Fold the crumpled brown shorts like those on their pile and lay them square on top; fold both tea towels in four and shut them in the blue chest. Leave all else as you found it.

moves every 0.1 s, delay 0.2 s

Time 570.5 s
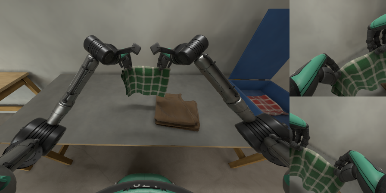C545 R519560362480592533495466594000t516541623i522556626m504556625r488555621l473552610e589571282 L482560362519593533495534406000t516455622i516440625m504443624r488451619l472445610e417577282 E500542

B500493501
B500488500
B500484500
B500479500
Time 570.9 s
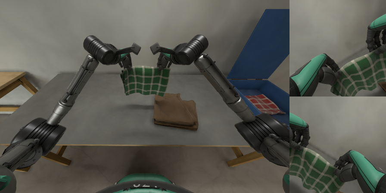C545 R520560362481593533495466594000t516541623i522556626m504556625r488555621l473552610e591571282 L482560362520593532495534406000t516455622i516440625m504443624r488451619l472445610e419577281 E500542

B500475500
L500500500 B501471500
B501468499
B500463499
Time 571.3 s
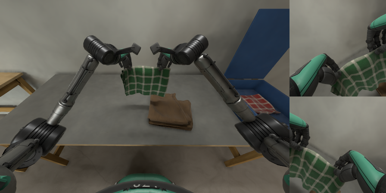C545 R519560362481593533495466594000t516541623i522556626m504556625r488555621l473552610e590571282 L482560362520593533495534406000t516455622i516440625m504443624r488451619l472445610e418577282 E500542

B500460500
B500456500
B501453500
B501449499
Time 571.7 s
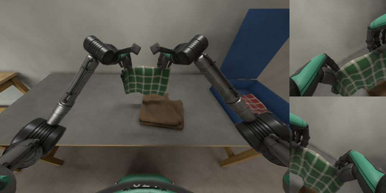C545 R519560362481593533495466594000t516541623i522556626m504556625r488555621l473552610e589571282 L482560362519593533495534406000t516455622i516440625m504443624r488451619l472445610e418577282 E500542

B501447500
B500444500
B500442500
B501439499
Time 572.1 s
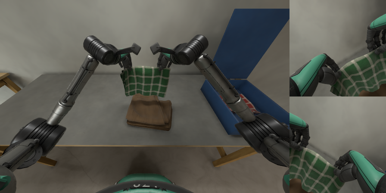C545 R519560362481593533495466594000t516541623i522556626m504556625r488555621l473552610e590571282 L482560362519593532495534406000t516455622i516440625m504443624r488451619l472445610e418577281 E500542

B501438499
B501436499
B501435500
B501433500
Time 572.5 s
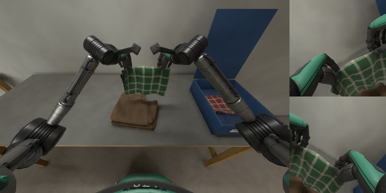C545 R519560362481593533495466594000t516541623i522556626m504556625r488555621l473552610e589571282 L482560362519593533495534406000t516455622i516440625m504443624r488451619l472445610e417577282 E500542

B500432500
B500432499
B501432499
B501432499
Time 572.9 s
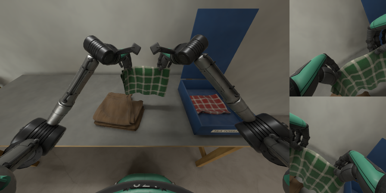C545 R519560362481593533495466594000t516541623i522556626m504556625r488555621l473552610e589571282 L482560362519593533495534406000t516455622i516440625m504443624r488451619l472445610e417577282 E500542

B501432500
B501432500
L500499499 B501433500
B500434499
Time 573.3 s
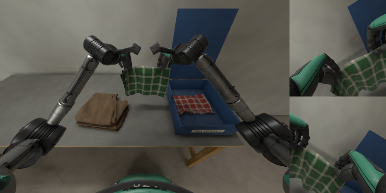C545 R519560362481593533495466594000t516541623i522556626m504556625r488555621l473552610e589571282 L482560362519593533495534406000t516455622i516440625m504443624r488451619l472445610e418577282 E500542

B500436499
B501438499
B501440500
B501443500
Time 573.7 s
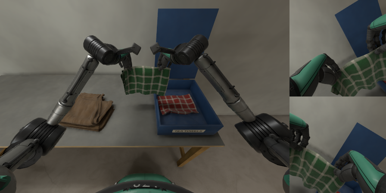C545 R519560362481593533495466594000t516541623i522556626m504556625r488555621l473552610e589571282 L482560362519593533495534406000t516455622i516440625m504443624r488451619l472445610e417577282 E500542

B500445500
B501448499
B500450500
B501453500
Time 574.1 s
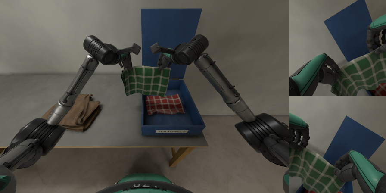C545 R519560362481593533495466594000t516541623i522556626m504556625r488555621l473552610e589571282 L482560362519593533495534406000t516455622i516440625m504443624r488451619l472445610e417577282 E500542

B500457500
B501461499
B500465499
B501468500
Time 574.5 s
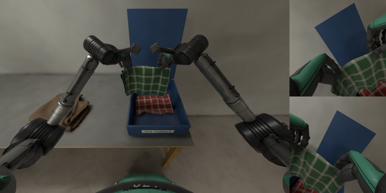C545 R519560362481593533495466594000t516541623i522556626m504556625r488555621l473552610e589571282 L482560362519593532495534406000t516455622i516440625m504443624r488451619l472445610e417577282 E500542

B500472500
B500476500
B500481500
B500485500
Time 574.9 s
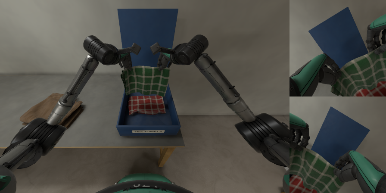C545 R519560362481593533495466594000t516541623i522556626m504556625r488555621l473552610e589571282 L482560362519593532495534406000t516455622i516440625m504443624r488451619l472445610e417577282 E500542

B500489500
B500494500
hold
hold
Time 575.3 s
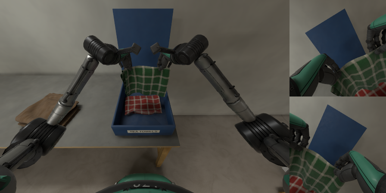C545 R519560362481593533495466594000t516541623i522556626m504556625r488555621l473552610e589571282 L482560362519593533495534406000t516455622i516440625m504443624r488451619l472445610e417577282 E500542

hold
hold
hold
hold
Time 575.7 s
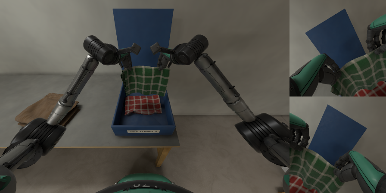C545 R519560362481593533495466594000t516541623i522556626m504556625r488555621l473552610e590571282 L482560362519593533495534406000t516455622i516440625m504443624r488451619l472445610e418577282 E500542

hold
hold
hold
hold
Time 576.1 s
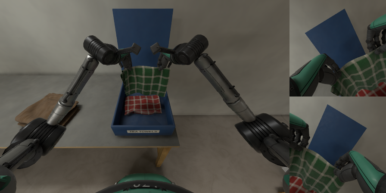C545 R519560362481593533495466594000t516541623i522556626m504556625r488555621l473552610e589571282 L482560362519593533495534406000t516455622i516440625m504443624r488451619l472445610e417577282 E500542

hold
hold
hold
hold
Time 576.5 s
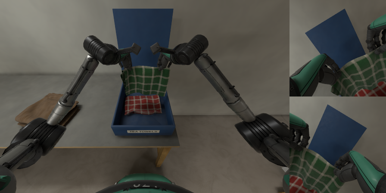C545 R519560362481593533495466594000t516541623i522556626m504556625r488555621l473552610e589571282 L482560362519593533495534406000t516455622i516440625m504443624r488451619l472445610e417577282 E500542

hold
hold
R500500504 L500500504
R499500509 L499500509
R498500516 L498500516
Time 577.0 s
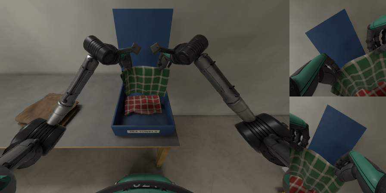C545 R519560362481593533495466594000t516541623i522556626m504556625r488555621l473552610e589571282 L482560362519593533495534406000t516455622i516440625m504443624r488451619l472445610e418577282 E500542

R498500520500501500500 L497500520
R498500522 L497501522
R499501522 L498501522
R499501522501501500500 L498501522
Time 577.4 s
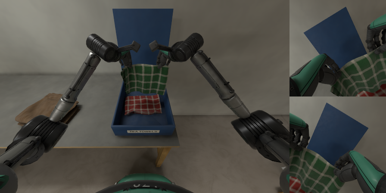C545 R519561370481593532496466594000t516541623i522556626m504556625r488555621l473552610e586570285 L481561370519593532495534406000t516455622i516440625m504443624r488451619l472445610e419575284 E500542

R499501522 L498501522501499500500
R499502522500501500500 L498501522
R499502522500501500500 L498503522
R499503522 L498503522500499500500
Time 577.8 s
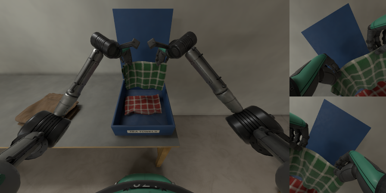C545 R518561379482593533497466594000t516541623i522556626m504556625r488555621l473552610e582568288 L481561379519593533495534406000t516455622i516440625m504443624r488451619l472445610e422573287 E500542

R499503522501502500500 L498503522
R499504521 L499503522
R500505521 L499504521
R500506521500501500500 L499506521
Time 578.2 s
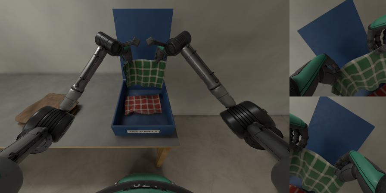C545 R518563388482593533498466594000t516541623i522556626m504556625r488555621l473552610e577566291 L480563388519593532496534406000t516455622i516440625m504443624r488451619l472445610e426570290 E500542

R500508520499501500500 L499509520500500500500
R500511519499500500500 L499512519499500500500
R501513518499500500500 L500513517
R501516516 L500515515499499500500
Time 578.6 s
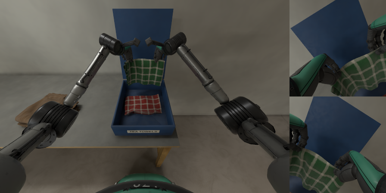C545 R517566396482593532499467594000t516541623i522556626m504556625r488555621l473552610e573564294 L480566397519593532496533406000t516455622i516440625m504443624r488451619l472445610e429567292 E500542

R501516514 L500516514
R501518512499500500500 L500517513
R501519511 L500519511500500500500
R500520508 L500521507499500500500
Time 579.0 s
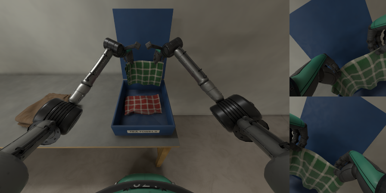C545 R518573402482593531499468595000t516541623i522556626m504556625r488555621l473552610e569563295 L480573403519593531496532405000t516455622i516440625m504443624r488451619l472445610e433566294 E500542

R500521505 L500522505
R500522503 L499521503
R501522502e500504498 L500521502
R500522501 L499522501
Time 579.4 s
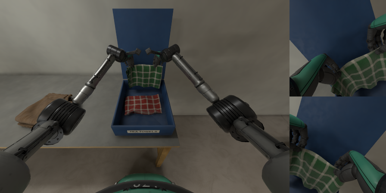C545 R518582405482594531499469595000t516541623i522556626m504556625r488555621l473552610e567565294 L480582405519594530496531405000t516455622i516440625m504443624r488451619l472445610e434568293 E500542

R501521500 L500522499
R500522496 L500521496501500500500
R500520492 L500520492
R500518487502500500500 L499518488502500500500
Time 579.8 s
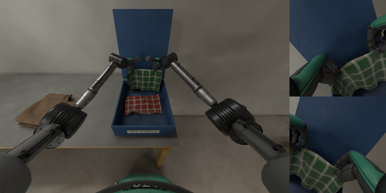C545 R518591405482594531499469595000t516541623i522556626m504556625r488555621l473552610e567568293 L480591405519593530496531405000t516455622i516440625m504443624r488451619l472445610e435571291 E500542

R500515484 L500515484502500500500e488515488
R500514482502500500500 L500514482502500500500
R501512481502500500500 L500513481502500500500
R500511480502500500500 L500511480502500500500
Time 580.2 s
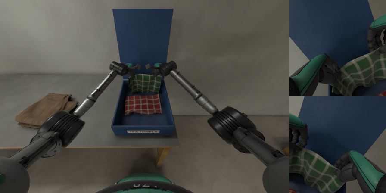C545 R518598400482593533499466594000t516541623i522556626m504556625r488555621l473552610e571574288 L480598400519593533496534406000t516455622i516440625m504443624r488451619l472445610e431577287 E500542

R501509479502501500500 L500509479502500500500
R500507478 L500507478
R500505478501500500500 L499505478501500500500
R500504478501500500500e514509486 L499504478501500500500
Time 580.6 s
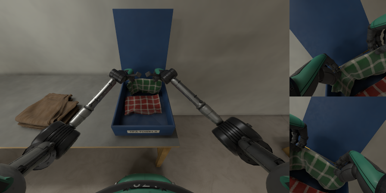C545 R518602391483592536499464593000t516541623i522556626m504556625r488555621l473552610e576580282 L480602391519592535497536407000t516455622i516440625m504443624r488451619l472445610e426584280 E500542

R501506478502500500500e514508486 L500506478502500500500
R500508479502500500500 L500508479502500500500
R500509480502500500500 L500509480502501500500
R500509484502500500500 L499509484502501500500
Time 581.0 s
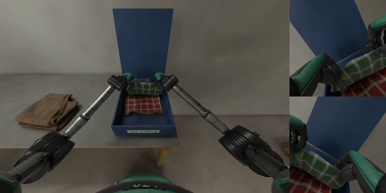C545 R518604382483591538499461592000t516541623i522556626m504556625r488555621l473552610e581584276 L480604383519591537497539408000t516455622i516440625m504443624r488451619l472445610e423588273 E500542

R500507488 L500507488
L500503494501500500500
hold
hold
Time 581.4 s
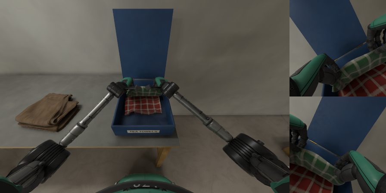C545 R518607377482590540499460591000t516541623i522556626m504556625r488555621l473552610e582587272 L480607378519590539496541409000t516455622i516440625m504443624r488451619l472445610e421591268 E500542

R500500500
L500500500
hold
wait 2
R500502497501500500500 L499502497
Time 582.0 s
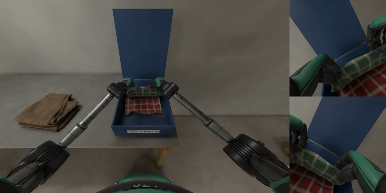C545 R518607378482590540499460592000t516541623i522556626m504556625r488555621l473552610e582587272 L480607378519590539496541409000t516455622i516440625m504443624r488451619l472445610e421591268 E500542

R500504494 L498504494
R500507490501499500500 L497508491501500500500
R500509488501499500500 L497510488502500500500
R499512487502499500500 L497511487
R499512487 L498511487502499500500
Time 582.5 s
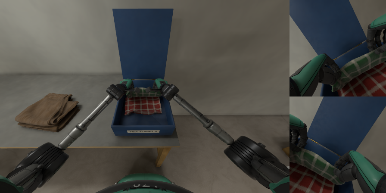C545 R517610375482590541498458591000t516541623i522556626m504556625r488555621l473552610e584588268 L479610375519590540496542409000t516455622i516440625m504443624r488451619l472445610e419593264 E500542

R500512487 L498512488
R500512487501500500500 L498512487502500500500
R501512488502500500500 L498511487
R501512488502500500500 L499512487501500500500
